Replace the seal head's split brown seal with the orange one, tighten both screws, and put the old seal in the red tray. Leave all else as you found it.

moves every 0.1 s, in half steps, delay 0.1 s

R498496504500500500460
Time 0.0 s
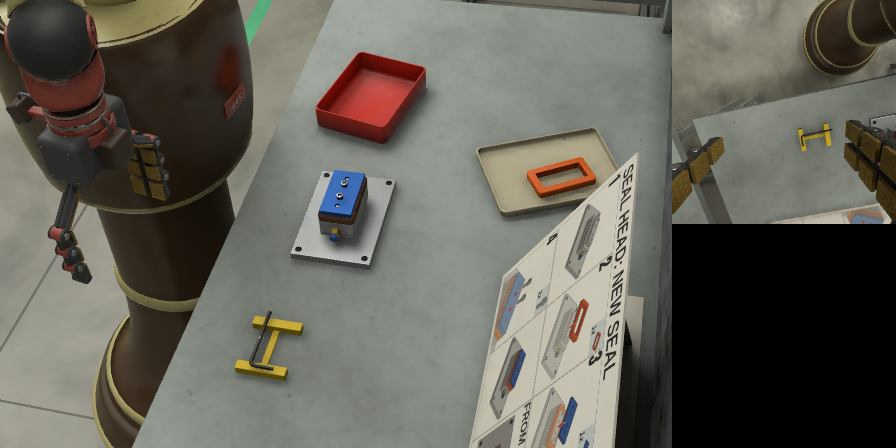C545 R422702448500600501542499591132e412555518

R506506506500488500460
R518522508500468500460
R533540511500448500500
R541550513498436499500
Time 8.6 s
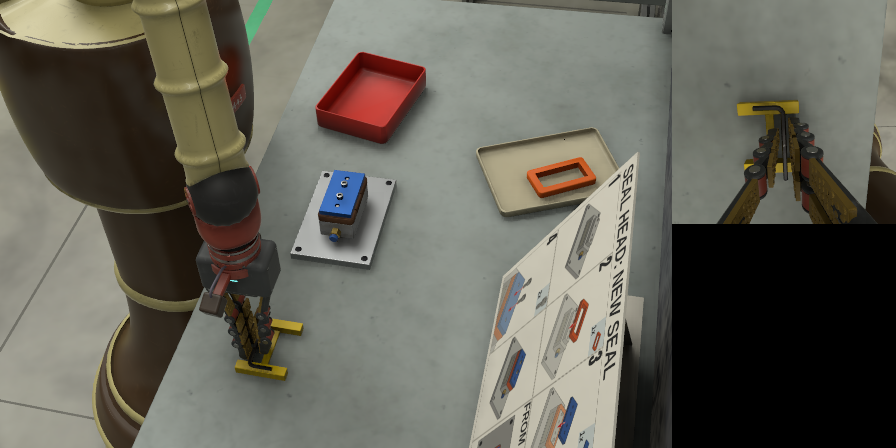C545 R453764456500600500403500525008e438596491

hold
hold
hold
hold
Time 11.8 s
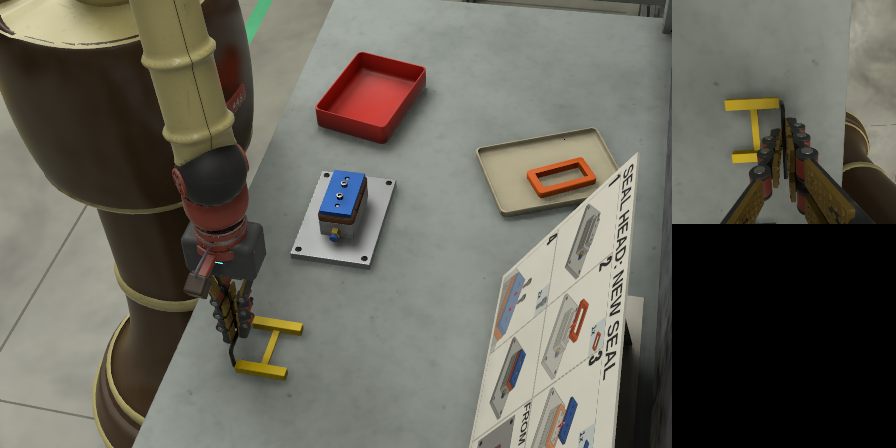C545 R447757458497600500403497525004e436590493

R496450503500500496500
R498454504
R498472504
R499490502
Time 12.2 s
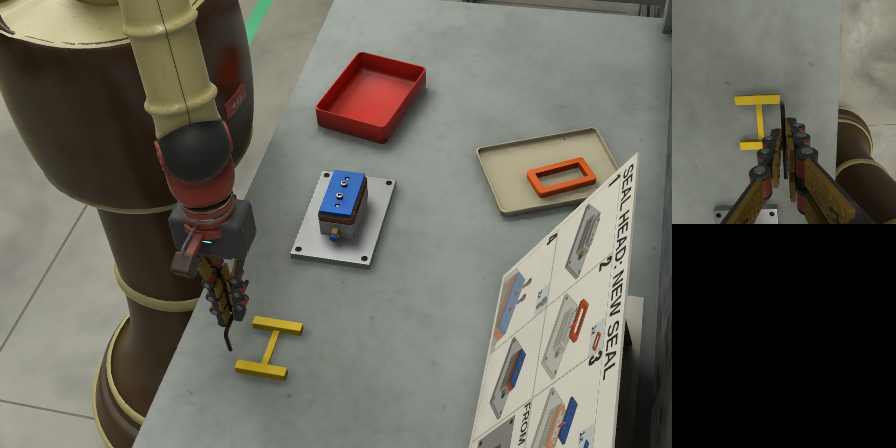C545 R447748458500600499403500525004e432582497

R500496500
hold
R499494506500506500500
R504488518500530500500
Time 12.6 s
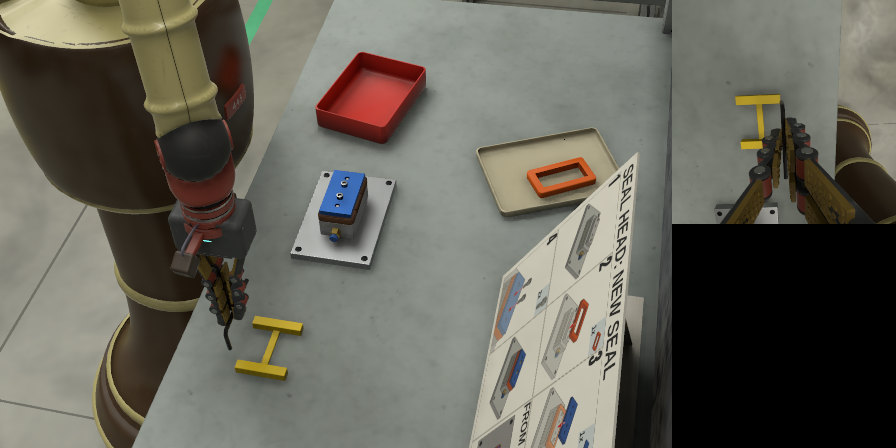C545 R447747458500600500403500525004e432581497

R510480531500556500500
R515474543500580500500
R516472550502596501500
R518472551502602501500
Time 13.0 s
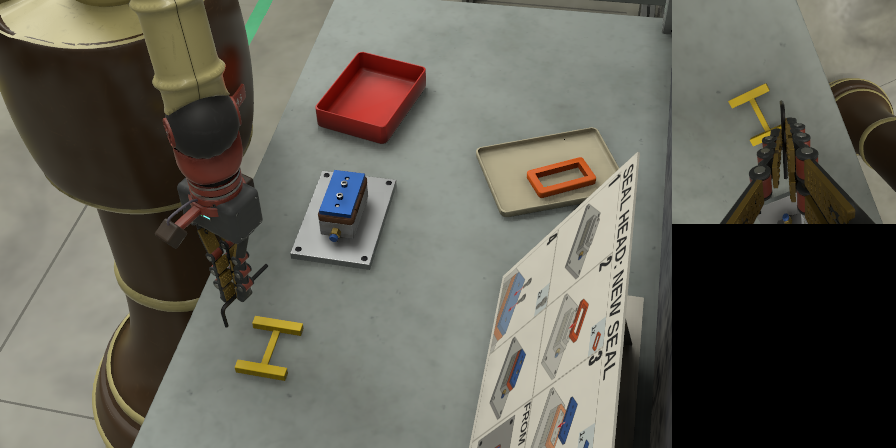C545 R449744463499600499420500560004e433578502

R518472551503604499500
R518476551503604499500
R518480551503602499500
R518484551503602499500
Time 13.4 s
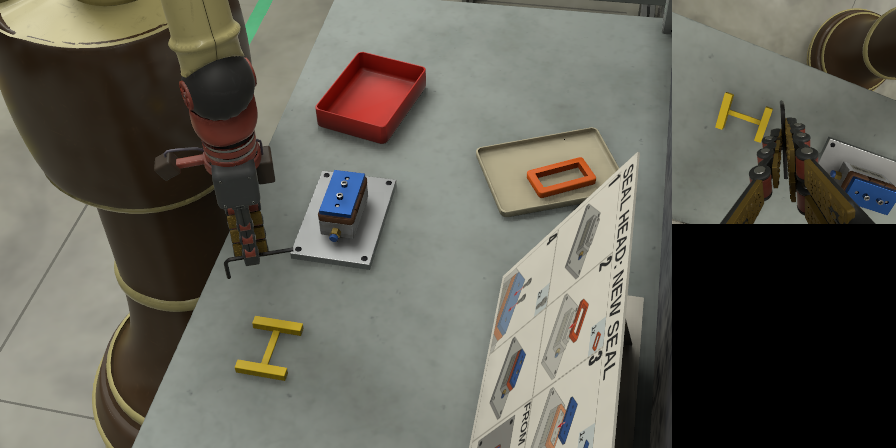C545 R454738476499600501495499600004e436572509

R518488551502604496500
R518492551502604496500
R518494551502604496500
R518496551502604496500
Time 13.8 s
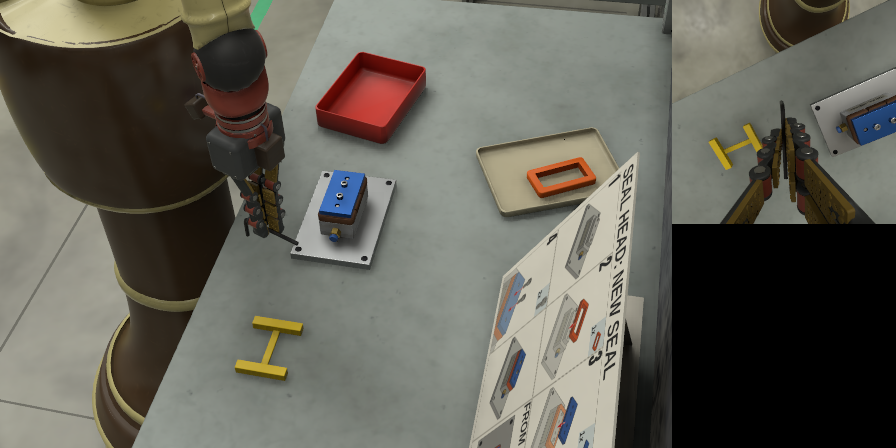C545 R457737485501600502559498581004e438569515

R518498551502602496500
R518496551502602496500
R518496551502604496500
R519498549501604498500
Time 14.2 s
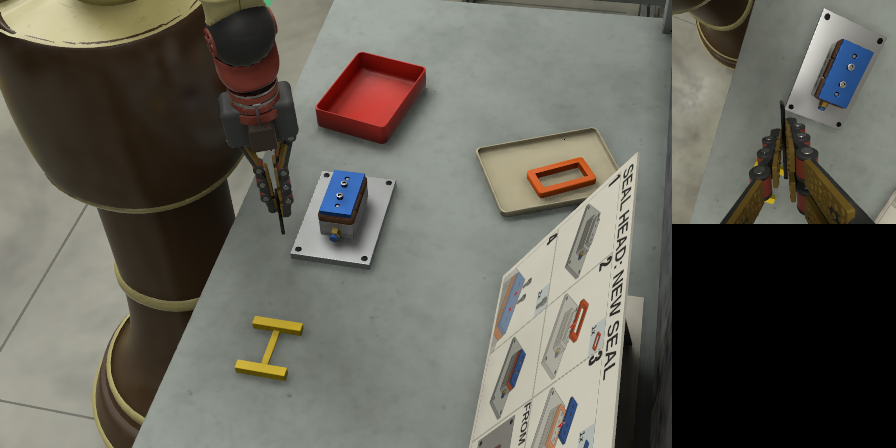C545 R462736497503600500600497506004e441567520

R519500549501602498500
R520500552499602497500
R518498551499604497500
R518498551499604497500
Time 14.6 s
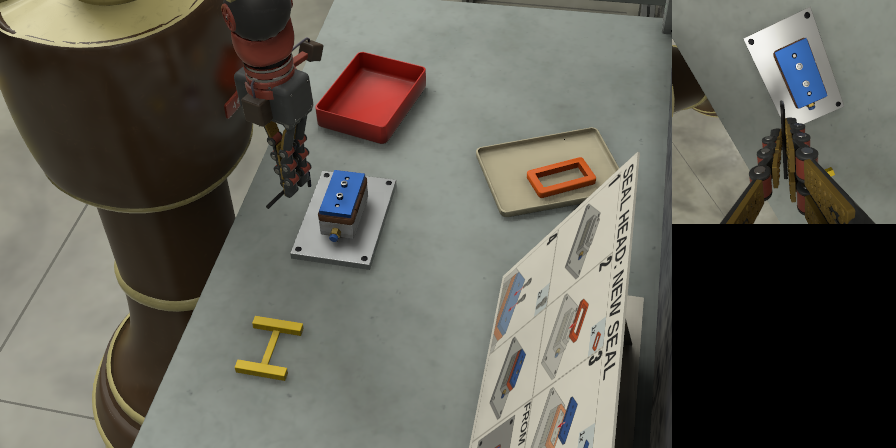C545 R466737508503600497575495434004e450565522

R519498549499602497500
R516498550501600498500
R515500547501594498500
R510504535501570498500
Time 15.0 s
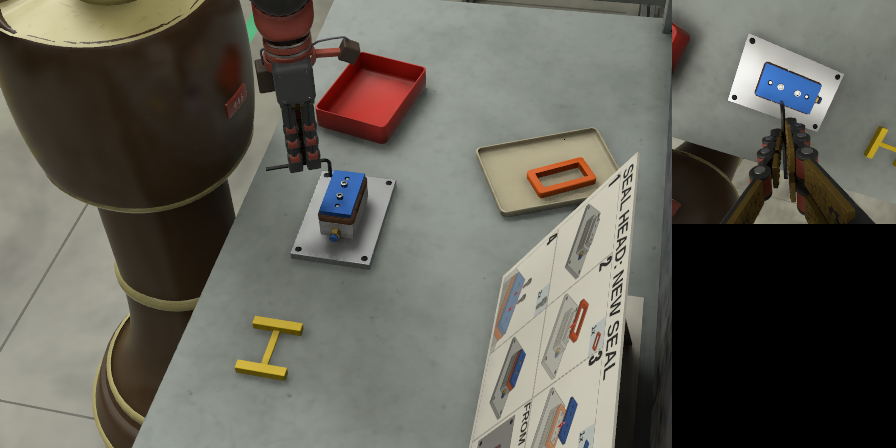C545 R470737517500600494516494401004e460564528

R506504522501544498500
R502502513501526498500
R499500506500514500500
hold
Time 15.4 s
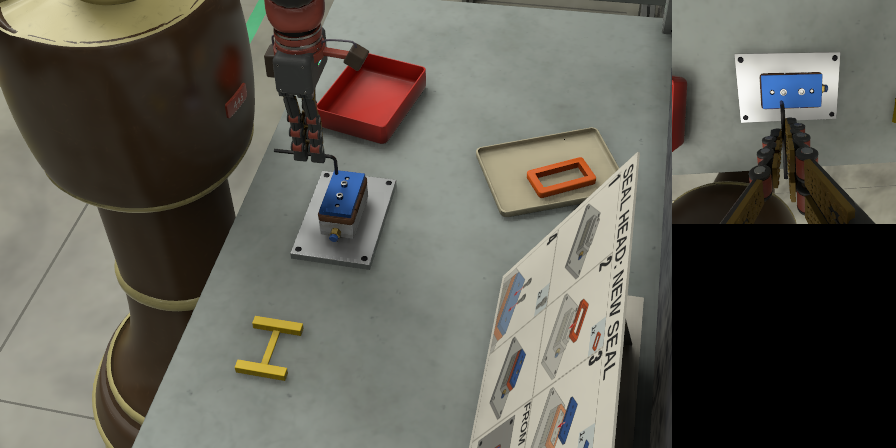C545 R472738522498600494477494403004e464565532

R497500501
hold
hold
hold
hold
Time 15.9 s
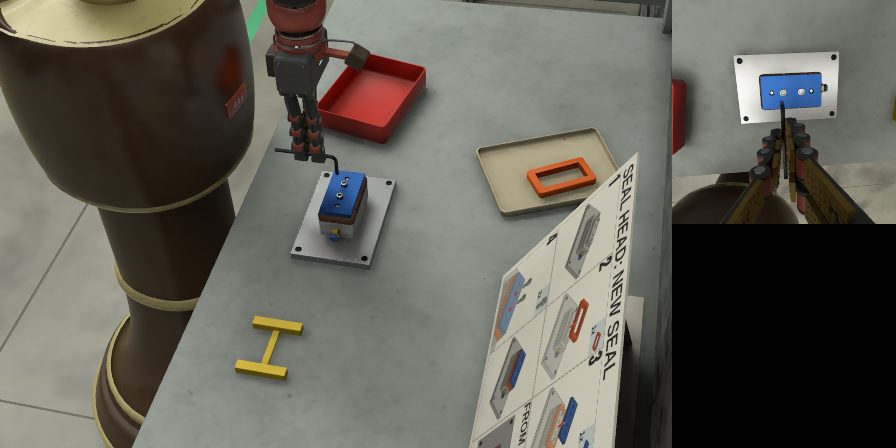C545 R472738522498600494475494403004e465565532

R495502502
R493502501
hold
hold
R497500501
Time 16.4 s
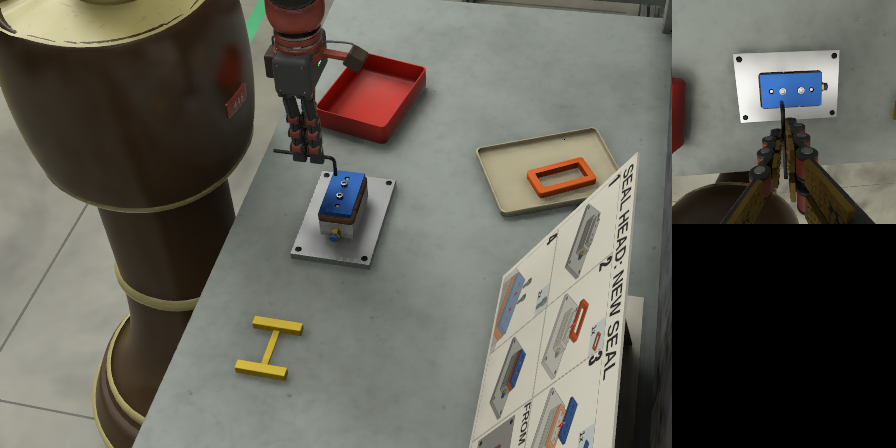C545 R472738522498600494475494403004e464565532

hold
R500502500
R504504497
R506508497
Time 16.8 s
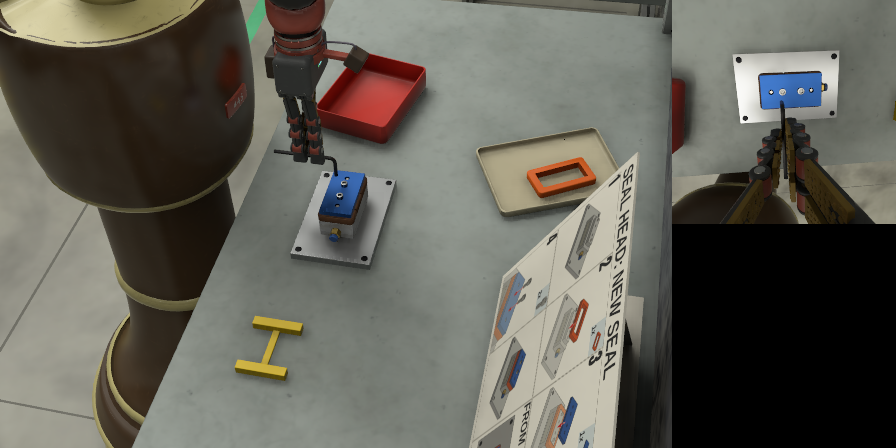C545 R472739522498600494475494403004e465565532

R507508495
R505508496501500498500
R503504499
R500502500
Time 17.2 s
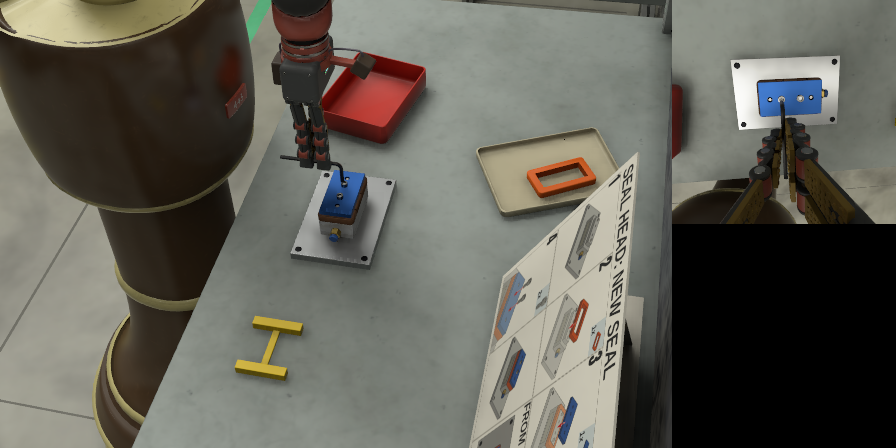C545 R474741521498600494475494403004e466567530

R497504501498502499500
R497506501500500500500
R496506500500494500500
R496506500500492500500
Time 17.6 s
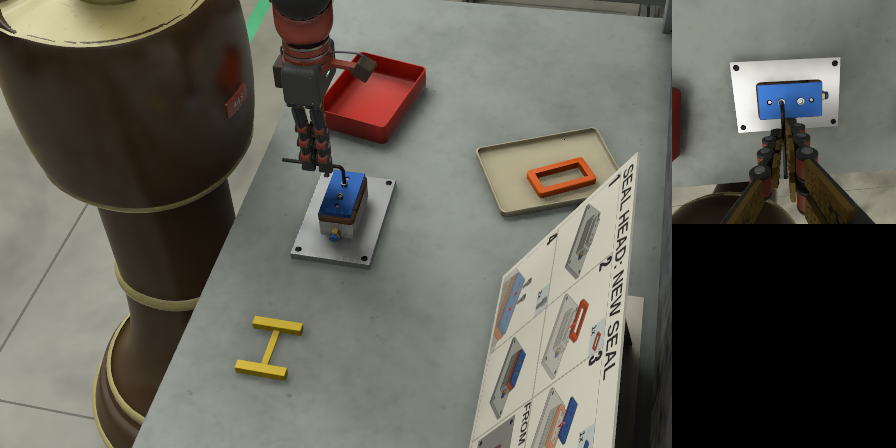C545 R475742521499600494475494403004e467568530

R496504500
hold
hold
R496500486500452500500
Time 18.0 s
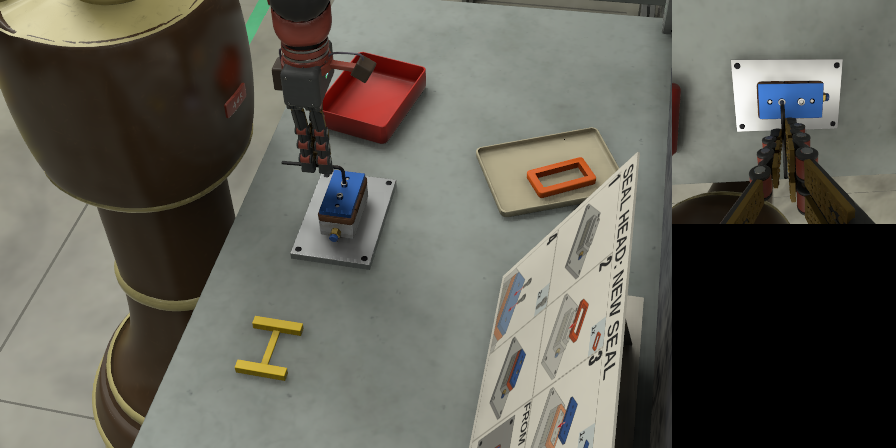C545 R474742521499600494478494403004e466569530

R495498472500402500500
R501498464500382500500
R509498466497382501500
R518496471496382500500
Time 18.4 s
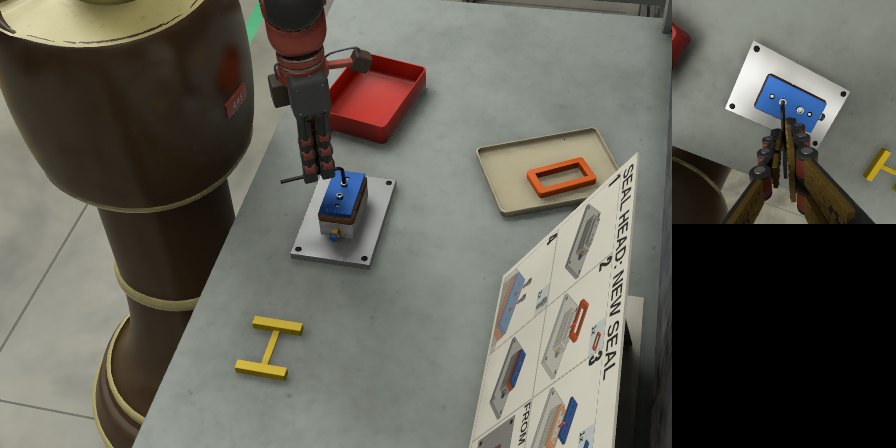C545 R475742516502600496536495407004e462569527

R522496476496384500500
R527496485498384499500
R530498491498384499500
R532496499498384499500
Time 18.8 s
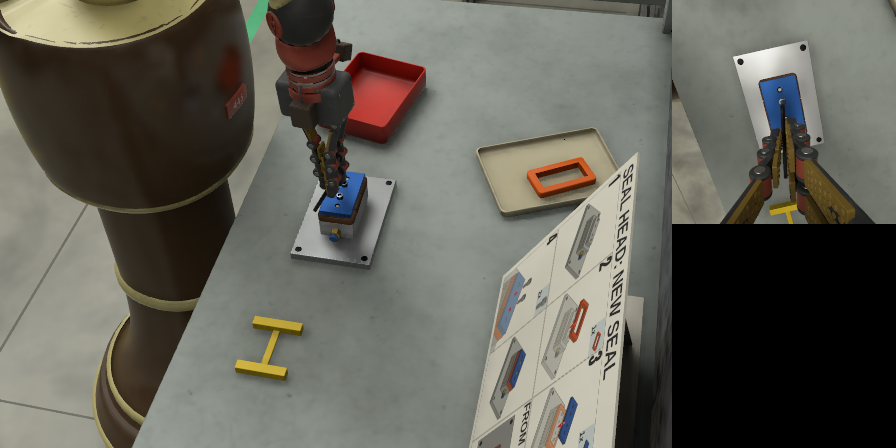C545 R480742510505600499595495469004e457571527

R533496507498384499500
R532496517498382499500
R528496524498382499500
R522496530500384500500
